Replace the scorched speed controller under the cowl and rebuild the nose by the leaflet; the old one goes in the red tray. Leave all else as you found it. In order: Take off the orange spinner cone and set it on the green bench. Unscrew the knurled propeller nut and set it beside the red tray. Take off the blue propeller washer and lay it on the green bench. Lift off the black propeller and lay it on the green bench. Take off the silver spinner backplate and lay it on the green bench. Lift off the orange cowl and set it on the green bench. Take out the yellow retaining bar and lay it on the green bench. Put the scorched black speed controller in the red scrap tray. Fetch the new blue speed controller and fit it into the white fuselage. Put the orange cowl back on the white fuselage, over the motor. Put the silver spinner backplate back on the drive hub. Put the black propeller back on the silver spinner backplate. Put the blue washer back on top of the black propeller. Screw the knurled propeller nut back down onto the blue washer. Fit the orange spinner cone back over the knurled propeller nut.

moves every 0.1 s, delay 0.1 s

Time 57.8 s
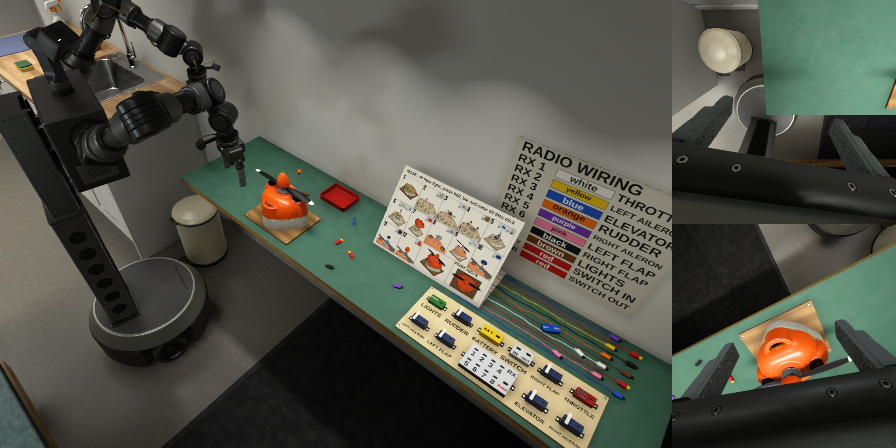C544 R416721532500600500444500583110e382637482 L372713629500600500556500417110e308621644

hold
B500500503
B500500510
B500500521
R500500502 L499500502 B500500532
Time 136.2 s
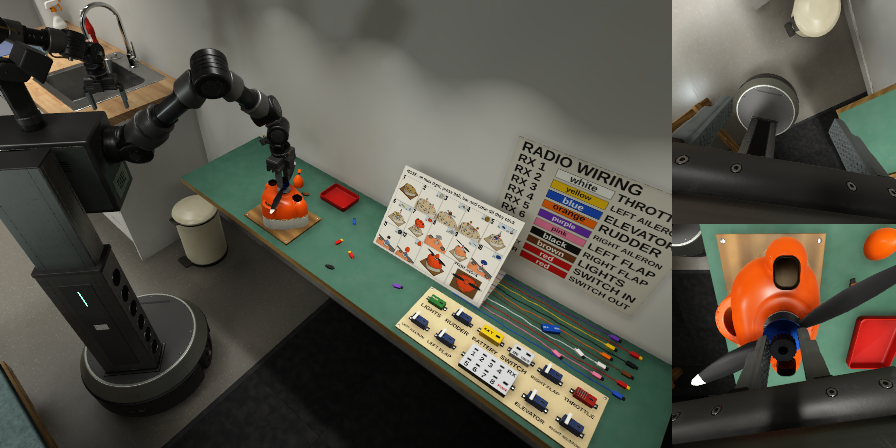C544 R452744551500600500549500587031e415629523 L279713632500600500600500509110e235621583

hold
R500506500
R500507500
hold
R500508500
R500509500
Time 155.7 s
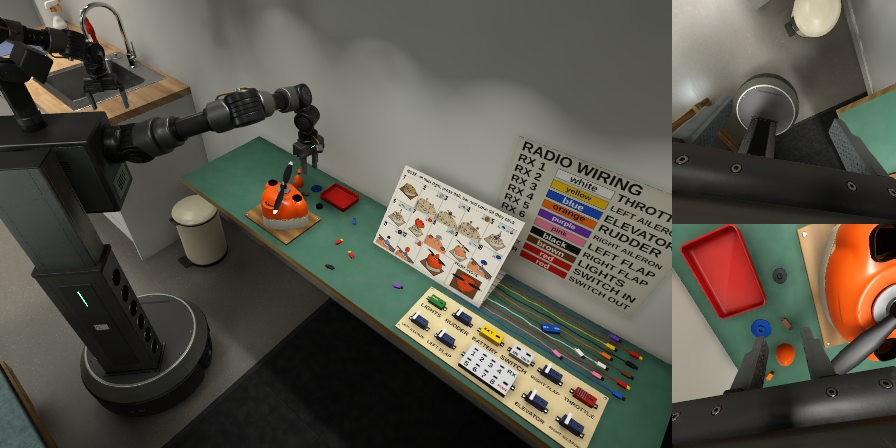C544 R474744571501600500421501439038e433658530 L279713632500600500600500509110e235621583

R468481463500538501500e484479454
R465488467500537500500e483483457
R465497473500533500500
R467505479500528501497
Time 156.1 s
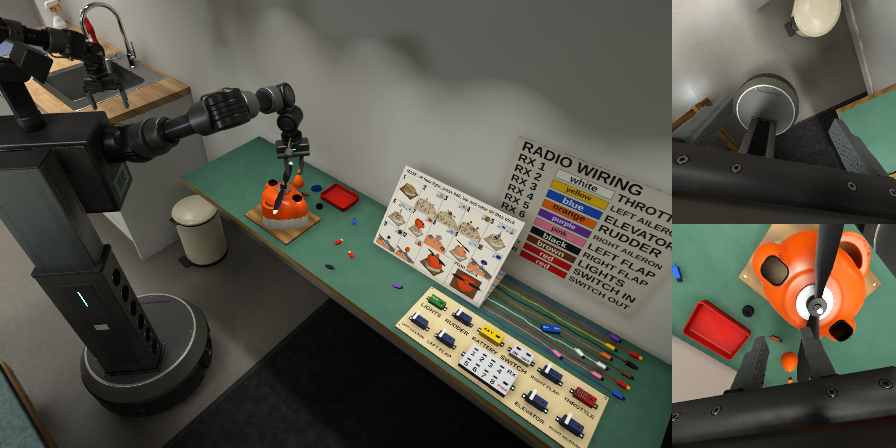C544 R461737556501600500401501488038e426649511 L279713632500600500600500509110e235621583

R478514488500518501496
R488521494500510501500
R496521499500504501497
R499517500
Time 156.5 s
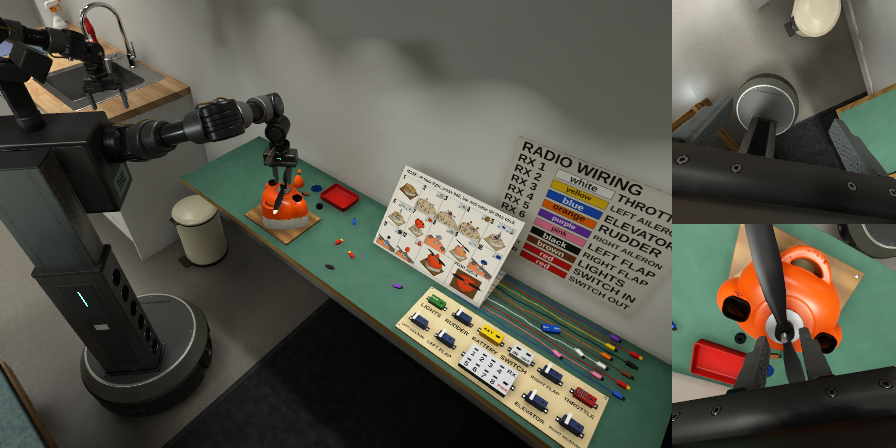C544 R452744551500600500401500512031e424652501 L279713632500600500600500509110e235621583

R500509500500500500497
hold
R499500500500500499497
hold
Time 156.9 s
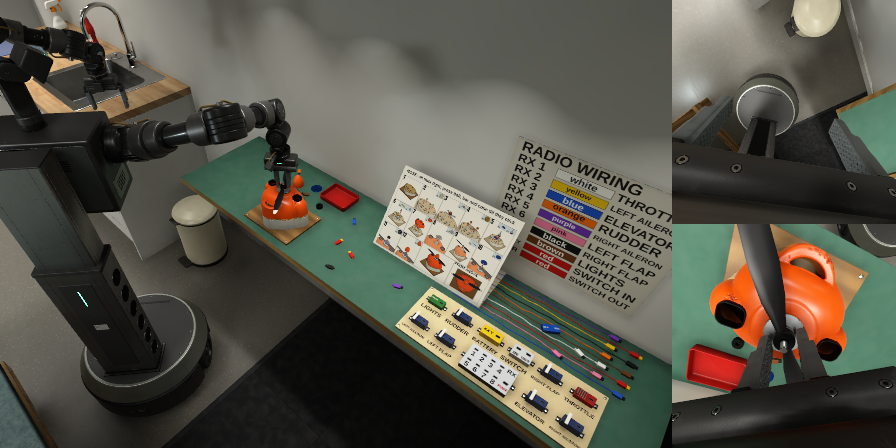C544 R452747551500600500401500512025e425654501 L279713632500600500600500509110e235621583

R500500500500500500497
hold
hold
R500495500500499500497
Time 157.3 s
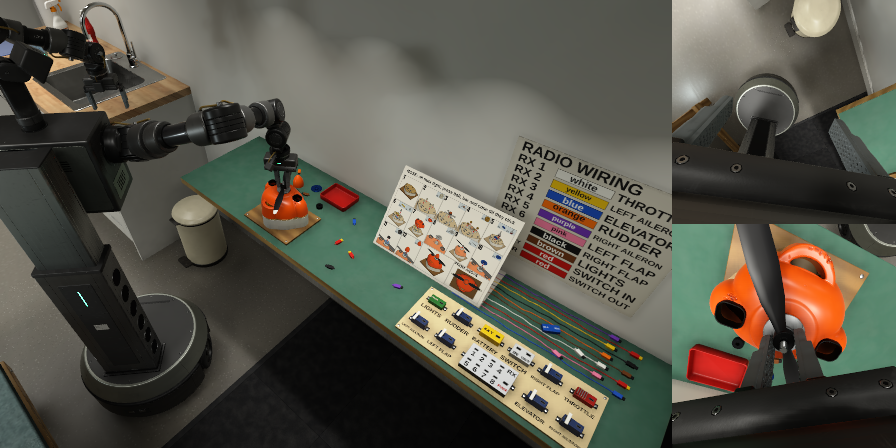C544 R452747551500600500401500512023e425654501 L279713632500600500600500509110e235621583

R500491500
R500489500500500500500
R499489500
R499489499
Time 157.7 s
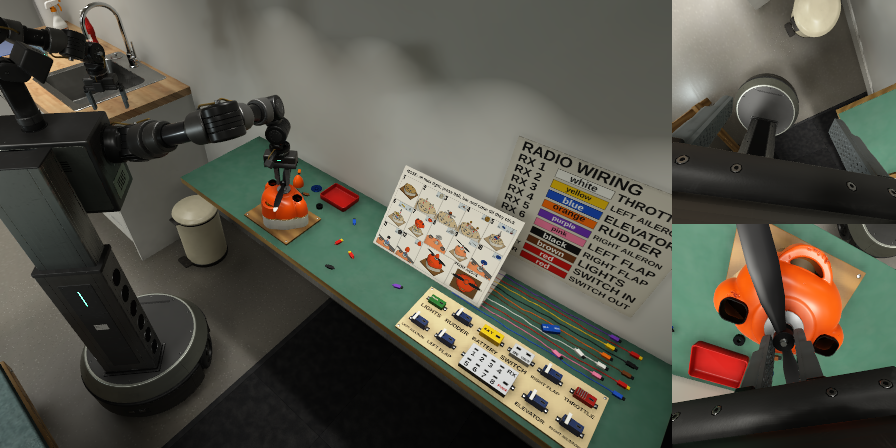C544 R452744551500600500401500512023e424652501 L279713632500600500600500509110e235621583

R500488500
R500486500
R498484503500498500500
R494484511500493500500
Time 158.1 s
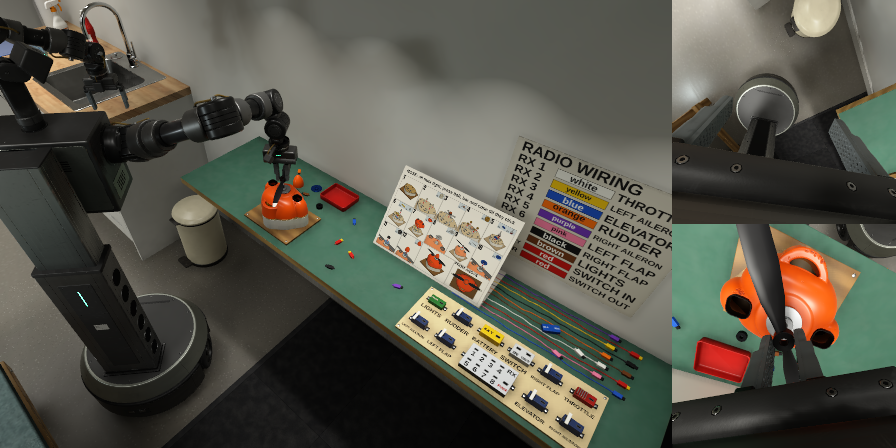C544 R452738551500600500401500512023e422649501 L279713632500600500600500509110e235621583

R489487522500486500500
R482492536500478500500e503489527
R477498547500471500500e504487537
R473503553499467500500
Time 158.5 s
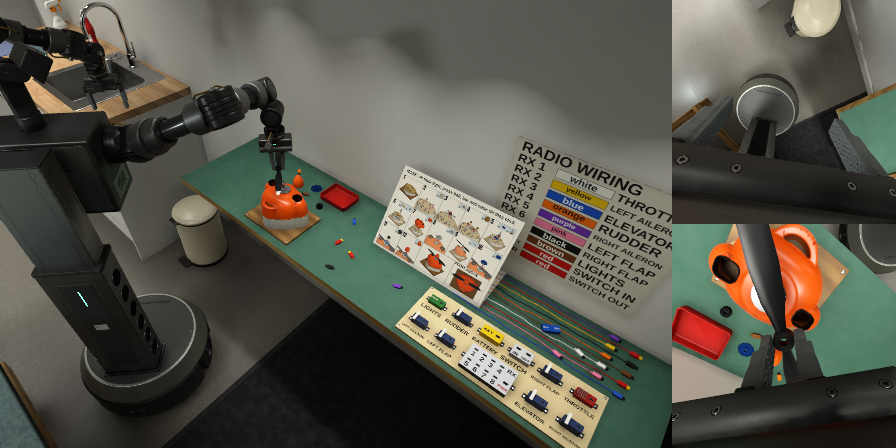C544 R447734562500600500401500487023e423645507 L279713632500600500600500509110e235621583

R471507556500465500500
R471511557500464501500
R472515557500464501500
R473519556501465500500
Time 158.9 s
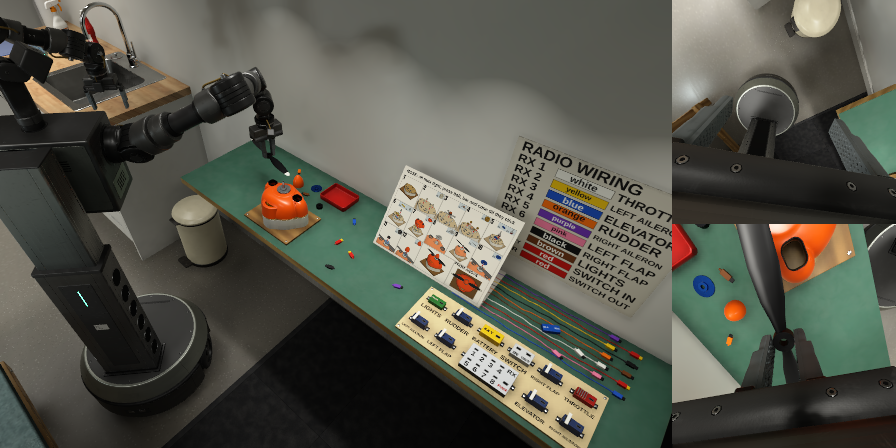C544 R435737586500600499421499439023e427646526 L279713632500600500600500509110e235621583

R473521554501466500500e504518553
R474523550501468500500e499515553
R476525547501471500500e494511552
R478530545501472500500e489508553
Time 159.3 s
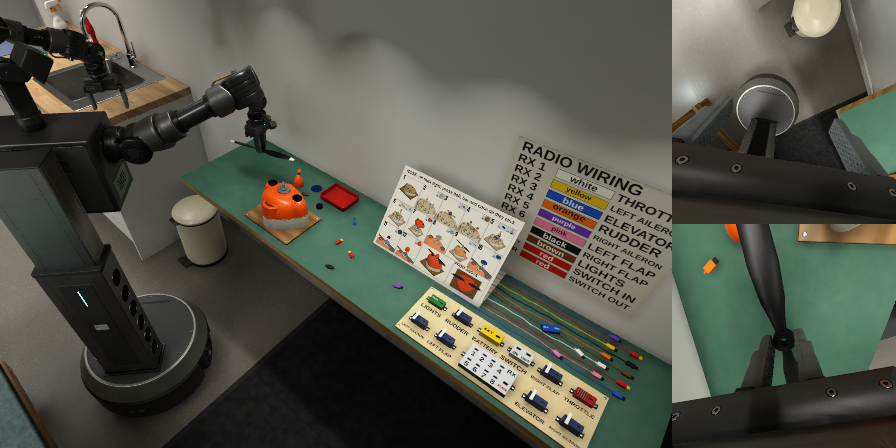C544 R424748611500600499462499407023e429654555 L279713632500600500600500509110e235621583

R479536544501473500500e484508555
R481544539501476500500
R484550533501480500500
R489549523501486500500
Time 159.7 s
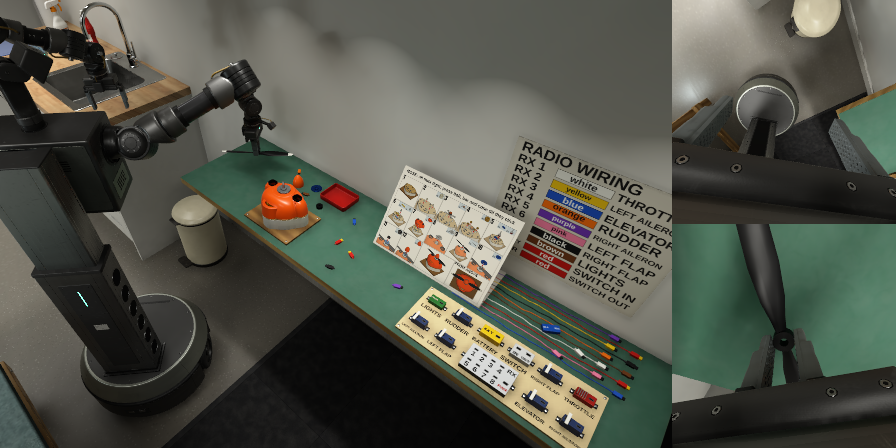C544 R417763626500600499494499400023e423657573 L279713632500600500600500509110e235621583

R495543512501492500500
R499532505
R500519501
R500508500
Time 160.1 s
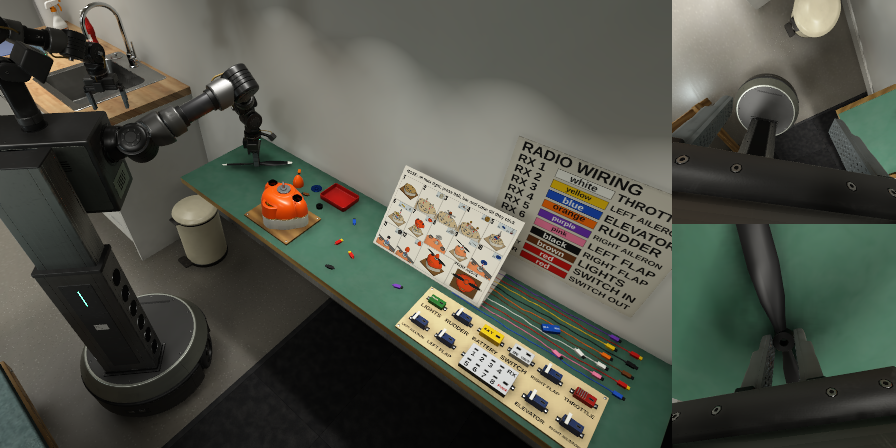C544 R414781631500600499504499400023e419667587 L279713632500600500600500509110e235621583

R500502500501500500500
hold
hold
R500500500500500500513
hold
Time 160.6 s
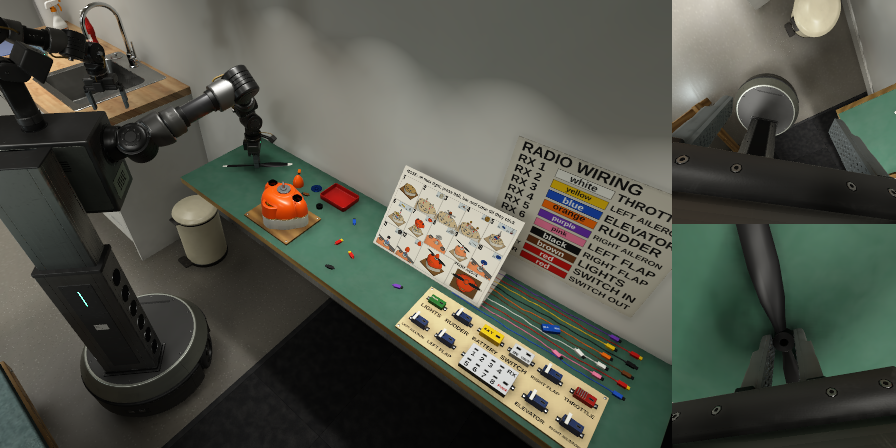C544 R414781631500600500504500400023e419667586 L279713632500600500600500509110e235621583

hold
hold
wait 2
R500490500
R501479498
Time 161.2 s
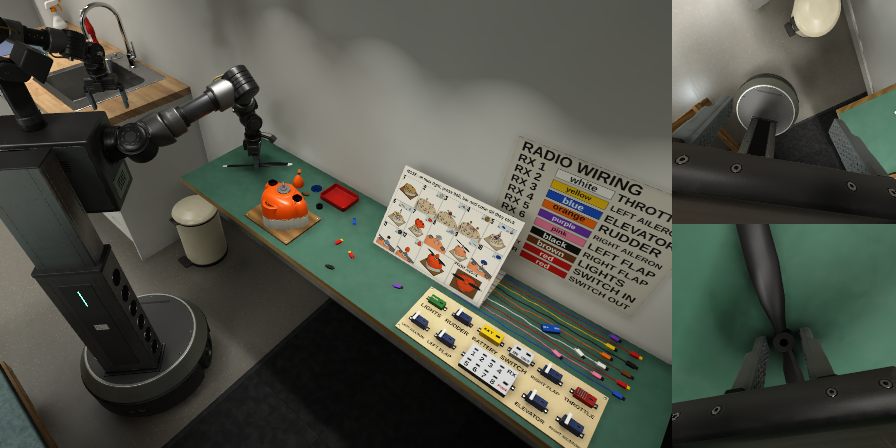C544 R414781631500600500504500400036e419667587 L279713632500600500600500509110e235621583

R505472490501502500500
R509469480500503500500
R515468470500504500500
R519468463500505500500
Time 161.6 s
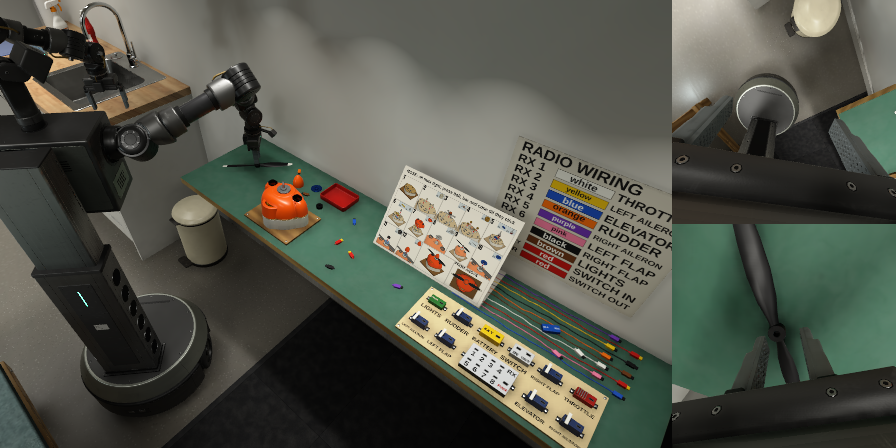C544 R416771627500600500502500400036e423662578 L279713632500600500600500509110e235621583

R520469458499506500500e516487449
R520470457499506500500e510482450
R522470454499506499500e505478450
R523471452499507500500e499474450
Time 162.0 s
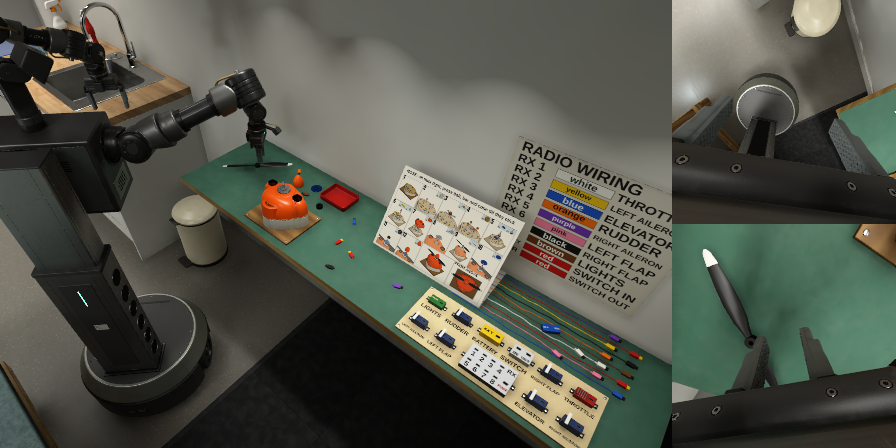C544 R424758610500600501494501400036e429656557 L280713632500600500600500509110e235621583

R526471448499508500500
R526472446499508500500
R527473445499508500500
R527476445499508500500
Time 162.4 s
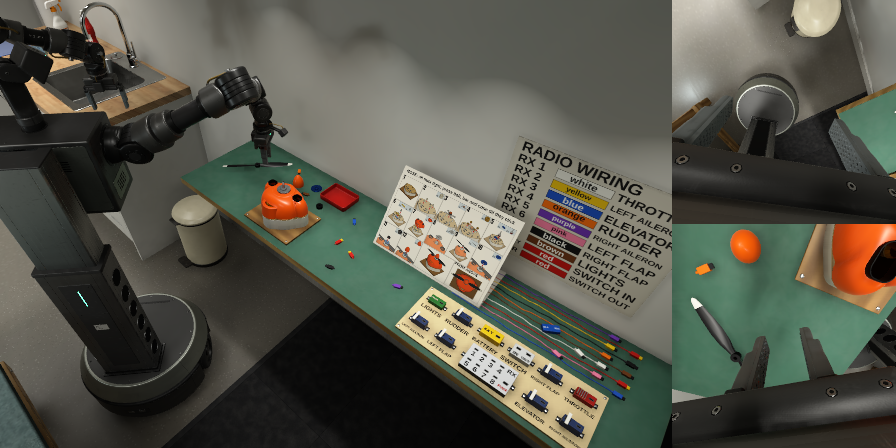C544 R434746589500600501484501401036e427645535 L279713632500600500600500509110e235621583

R528480445499508500500
R528484444499508499500
R526493448500507500500
R522504455500506500500
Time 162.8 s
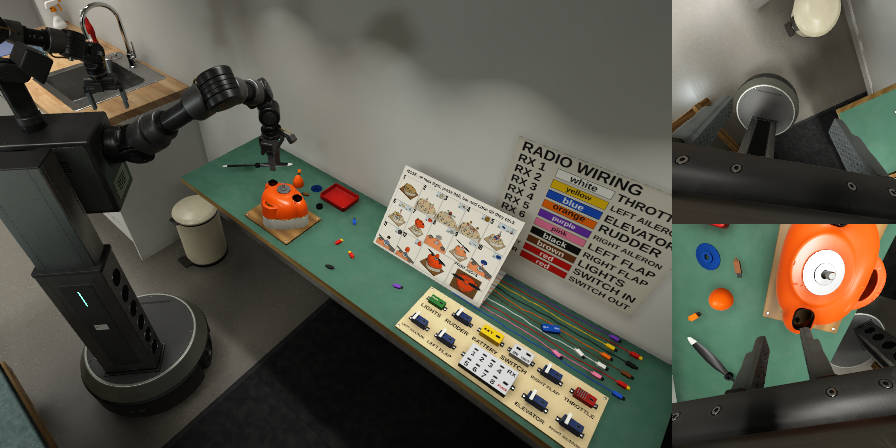C544 R445737566500600500472500404036e420637516 L279713632500600500600500509110e235621583

R516515467499505500497
R509523482499503499496
R503525494
R501521499500500500497
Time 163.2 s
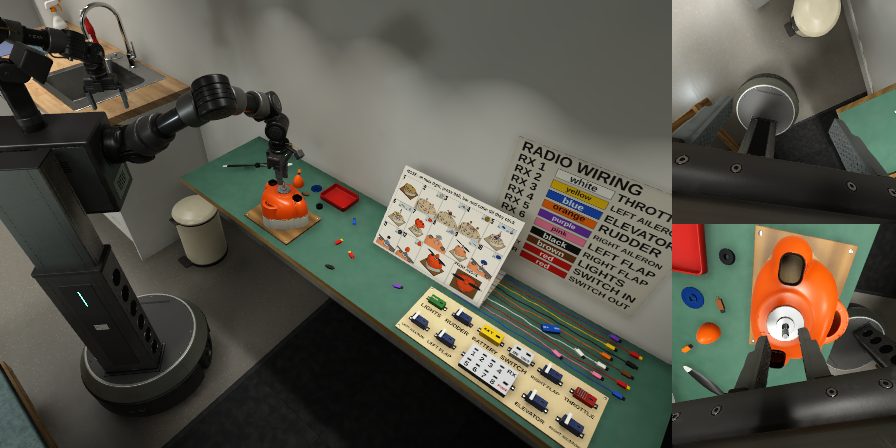C544 R452743551500600500466500406032e419639508 L279713632500600500600500509110e235621583

R500514500500500500500
R499506499500500500497
hold
R500499500500500499497
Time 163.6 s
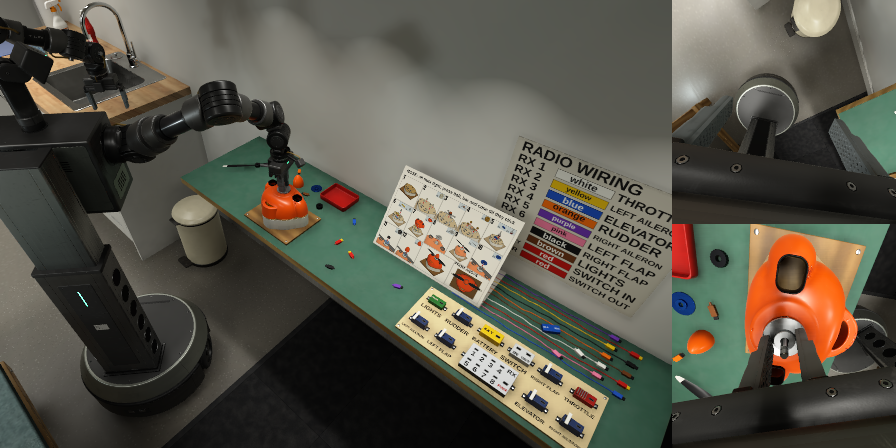C544 R452749551500600500466500406026e422643509 L279713632500600500600500509110e235621583

hold
R500500500500500500497
hold
hold
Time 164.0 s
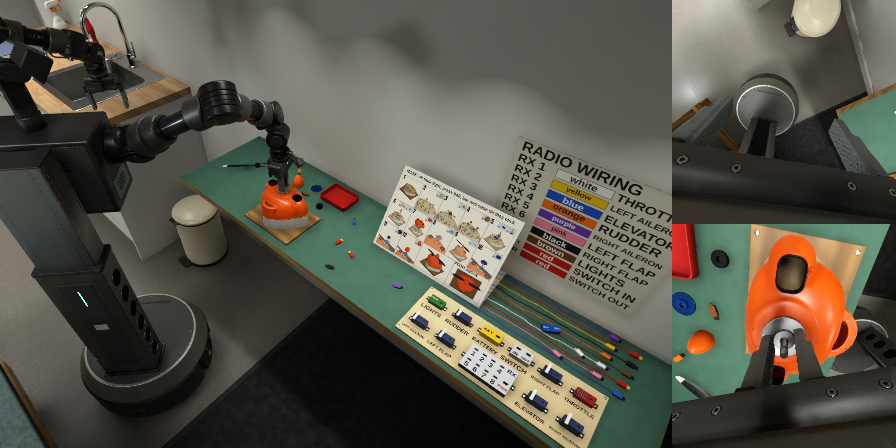C544 R452749551500600500466500406023e422643509 L279713632500600500600500509110e235621583

R500496500500500500496
R499492500499500500508
R499489500
R499489500500500500500
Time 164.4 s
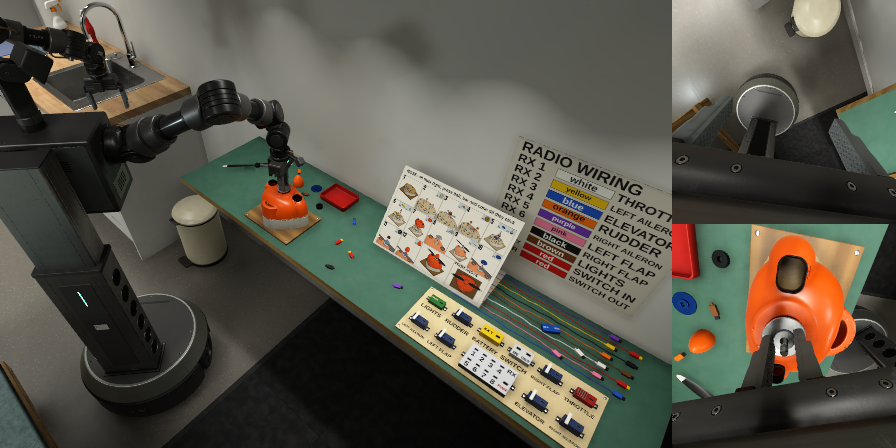C544 R452748551500600500466500406023e421642509 L279713632500600500600500509110e235621583

R500488500
R500489500
R500489500
R500489500
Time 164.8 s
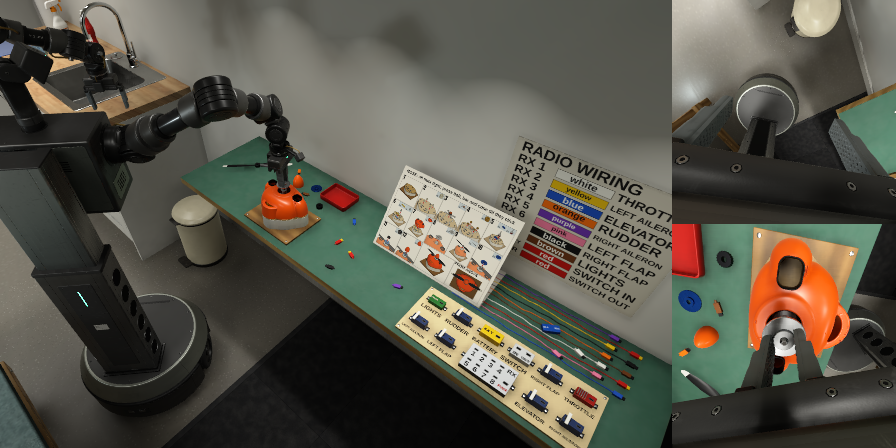C544 R452743551500600500466500406023e419639508 L279713632500600500600500509110e235621583

R499487501
R498485503500499500500
R495488513500495500500
R493494526500490500500
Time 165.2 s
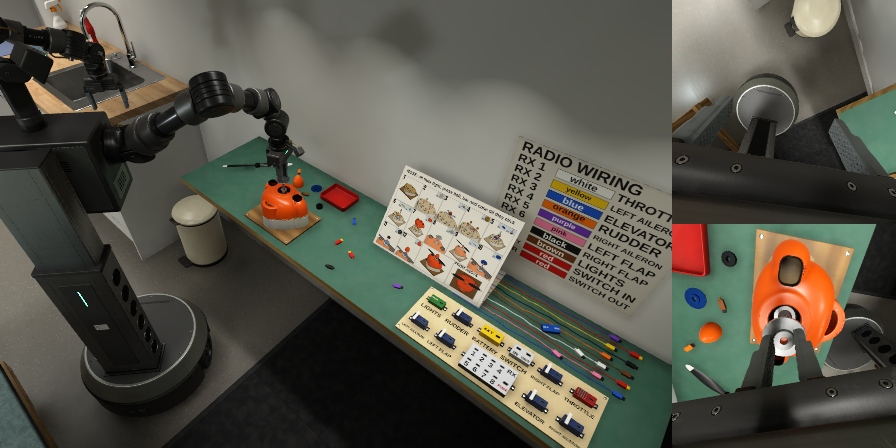C544 R452737552500600500467500406023e417636509 L279713632500600500600500509110e235621583

R488506541500485500500
R486516552500482500500
R484526556500480500500
R484533555500480501500
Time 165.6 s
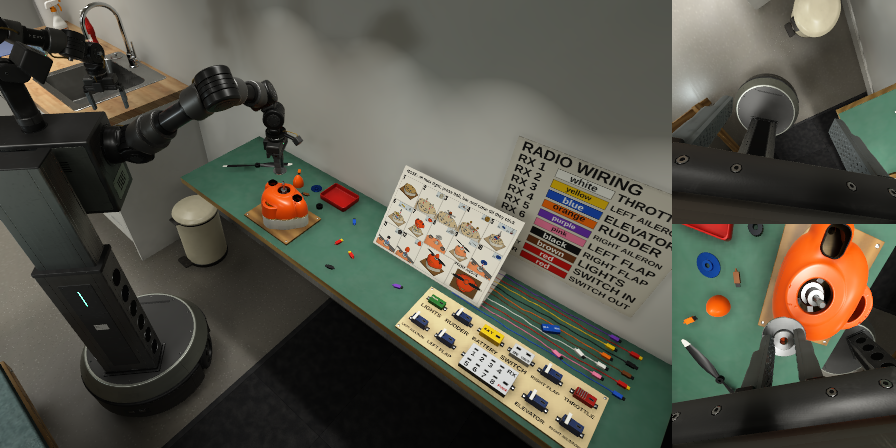C544 R448739567500600500485500401023e421638519 L279713632500600500600500509110e235621583

R485539550501481500500
R487545545501483500500
R489551536501487500500
R492556528501490500500
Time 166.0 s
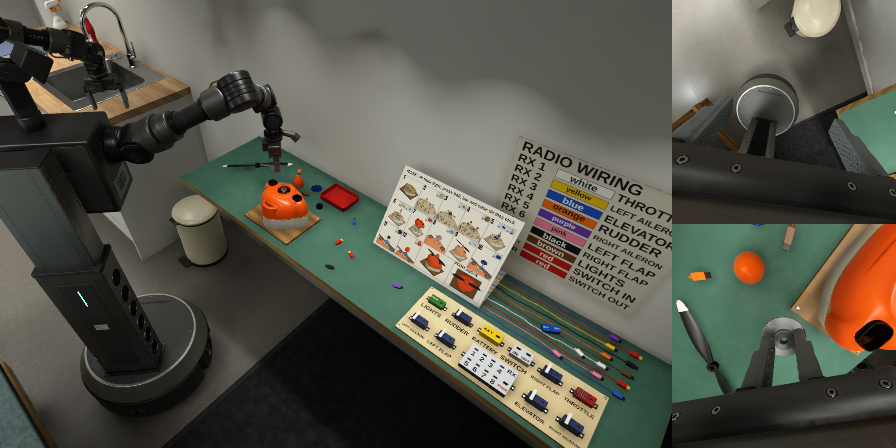C544 R442755589500600499513500401023e430651538 L279713632500600500600500509110e235621583

R495553518501494499500
R498544508500497499500
R499529502
R499517500
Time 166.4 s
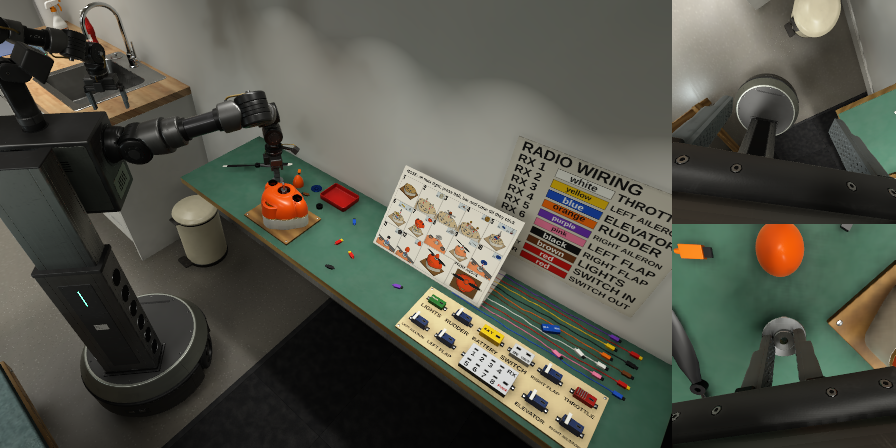C544 R440777597500600499523500403023e435670548 L280713632500600500600500509110e235621583

R500506500
hold
hold
hold
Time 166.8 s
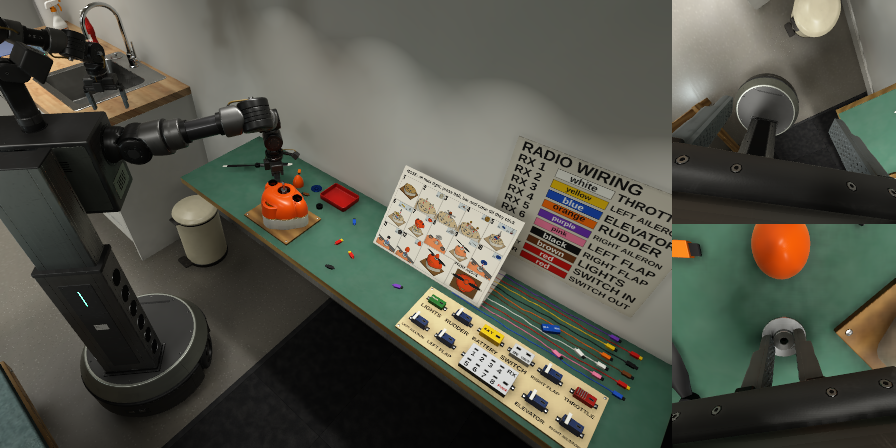C544 R440781597500600500523500403023e436674548 L279713632500600500600500509110e235621583

R500500500500500500514
hold
hold
hold
hold
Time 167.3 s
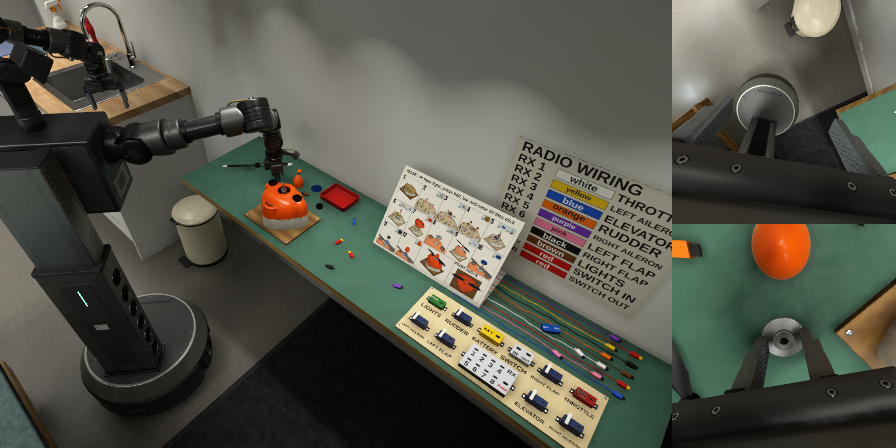C544 R440781597500600500523500403037e436674548 L279713632500600500600500509110e235621583

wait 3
R499489500
R501478500
R507468497501498500500
R513464493501496500540
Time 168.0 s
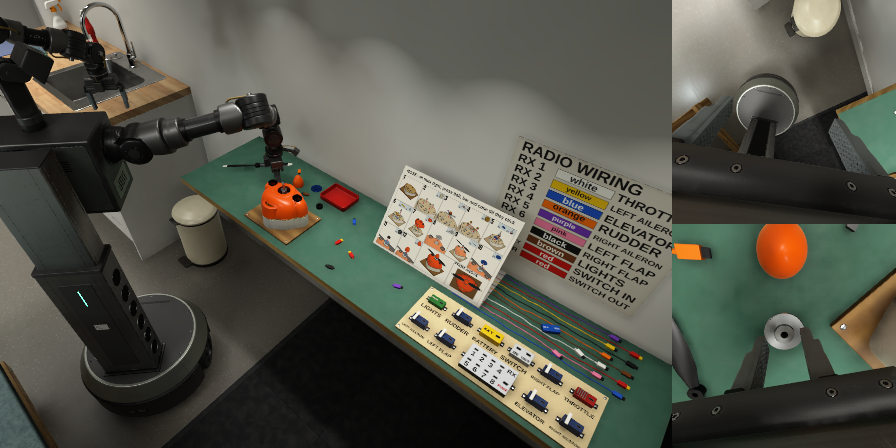C544 R440775597500600500524500403037e435671548 L279713632500600500600500509110e235621583

R526460486500492500540
R536460478499489500540
R540461470500486500540
R536463461500483500540
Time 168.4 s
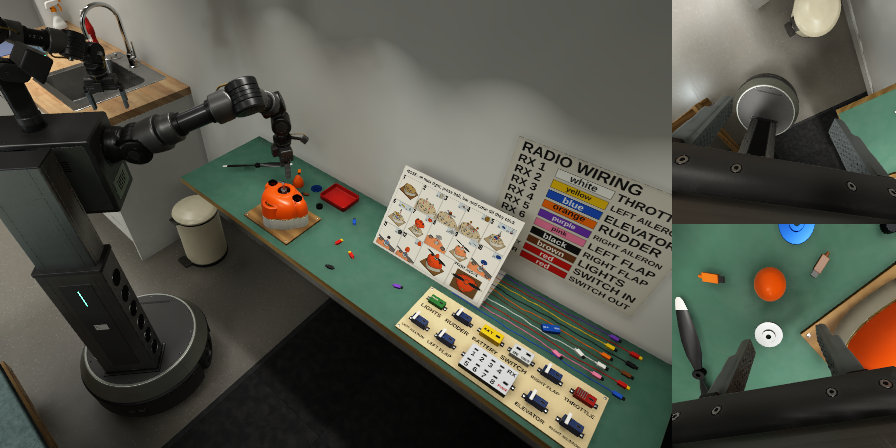C544 R454757588500600500539500408084e430652541 L279713632500600500600500509110e235621583

R525465453500481500500
R513469446500481500500
R497477442500481500500
R485486444499483500500
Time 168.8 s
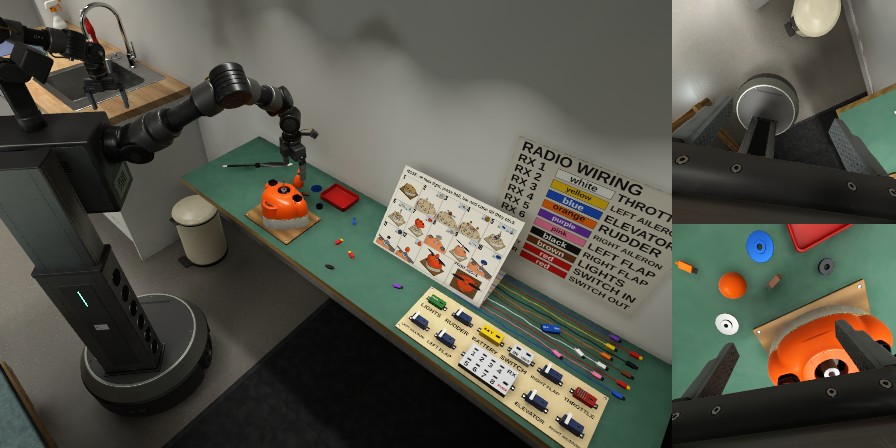C544 R460744566500600501563500422110e423639527 L279713632500600500600500509110e235621583

R481499454499487500500
R483510468500491500500
R489520483500495501500
R496523494
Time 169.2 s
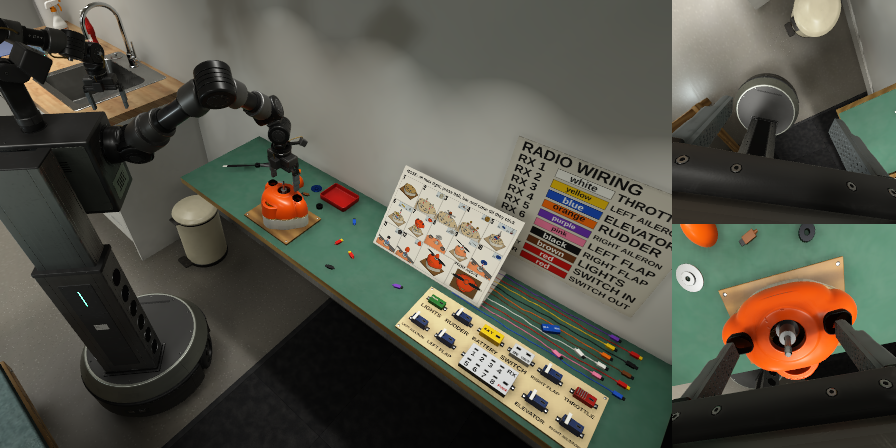C544 R453746552500600501573500432110e419635518 L279713632500600500600500509110e235621583

R500522499
R500518500
R500510500
R499503500500500499495
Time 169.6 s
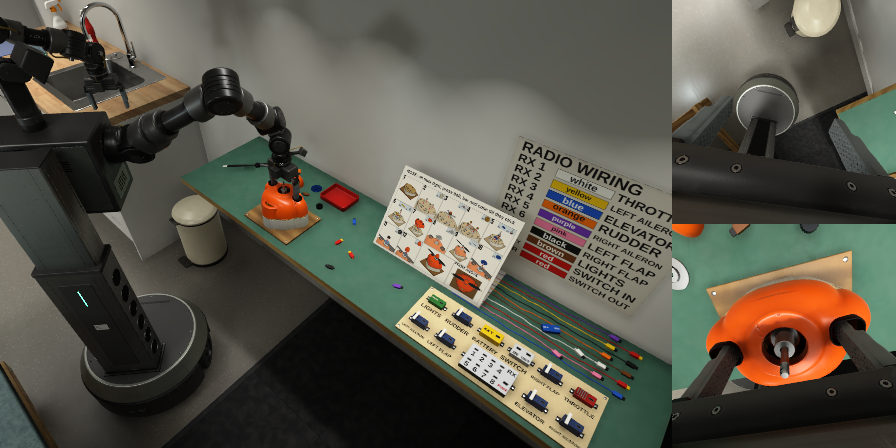C544 R453755552499600500573501432110e422639518 L280713632500600500600500509110e235621583

hold
hold
R500499500500500500495
hold
